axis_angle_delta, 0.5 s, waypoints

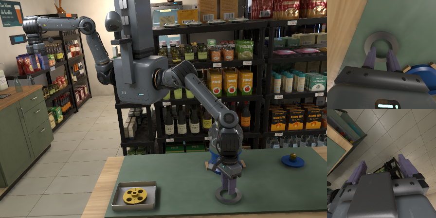R 429 -345 509, 0 0 -100, 0 -100 0, 94. L 417 704 53, 0 0 -100, -59 -81 0, 32. Base. Camera 1256 967 716, -79 -51 -34, -52 85 -7

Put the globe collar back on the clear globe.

right position: 0.0 0.0 0.0
left position: 0.0 0.1 -2.2
base: 0.0 0.0 0.0
